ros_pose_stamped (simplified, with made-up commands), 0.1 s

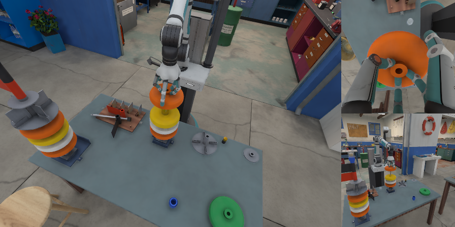R 452 77 424, 0 0 -100, -46 89 0, 34, tips 0 -24 145, 90 -29 145, 15 21 145, -14 20 145, -89 -29 145. Base. Camera 1009 274 913, -65 -19 -74, -37 93 8
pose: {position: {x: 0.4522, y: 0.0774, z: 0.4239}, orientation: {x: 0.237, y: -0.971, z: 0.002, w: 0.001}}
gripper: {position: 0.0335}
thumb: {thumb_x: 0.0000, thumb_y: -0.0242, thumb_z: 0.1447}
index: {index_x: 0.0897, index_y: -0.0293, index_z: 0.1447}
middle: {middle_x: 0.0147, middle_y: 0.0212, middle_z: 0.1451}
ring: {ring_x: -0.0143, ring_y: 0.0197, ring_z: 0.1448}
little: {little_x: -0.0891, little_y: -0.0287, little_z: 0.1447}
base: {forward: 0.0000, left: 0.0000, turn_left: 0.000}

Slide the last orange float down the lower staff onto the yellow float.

pose: {position: {x: 0.4518, y: 0.0775, z: 0.4202}, orientation: {x: 0.237, y: -0.971, z: 0.001, w: 0.001}}
gripper: {position: 0.0190}
thumb: {thumb_x: 0.0000, thumb_y: -0.0162, thumb_z: 0.1405}
index: {index_x: 0.0894, index_y: -0.0291, index_z: 0.1449}
middle: {middle_x: 0.0083, middle_y: 0.0140, middle_z: 0.1411}
ring: {ring_x: -0.0094, ring_y: 0.0136, ring_z: 0.1415}
little: {little_x: -0.0888, little_y: -0.0284, little_z: 0.1448}
base: {forward: -0.0001, left: 0.0001, turn_left: 0.000}
